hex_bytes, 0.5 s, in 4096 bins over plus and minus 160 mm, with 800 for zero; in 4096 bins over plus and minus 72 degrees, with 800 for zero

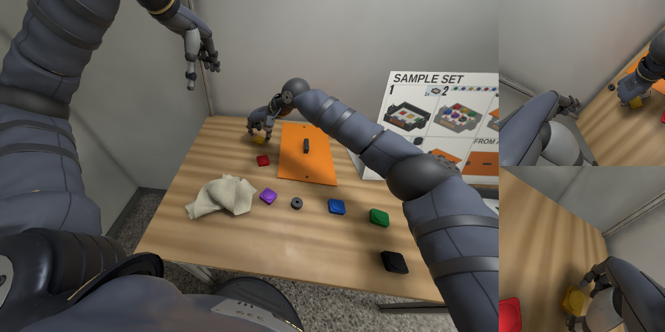R 36 391 493, 7 99 12, -83 -2 56, 31, tips 15 15 125, 15 79 126, 6 44 74, -10 40 66, -22 39 60. L -110 157 433, 0 100 0, -34 0 -94, 96, tips 15 12 123, 21 -106 124, 4 -106 125, -13 -107 122, -28 -104 102. Base. Head 20 49. Camera 424, 0 75 66, 100 0 0

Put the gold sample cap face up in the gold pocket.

81180088E800800800EBE80885C7EE80877C7EE800800800800800800800800800800800800800800800000800800800800800800800800800800800800800800800800800800800800
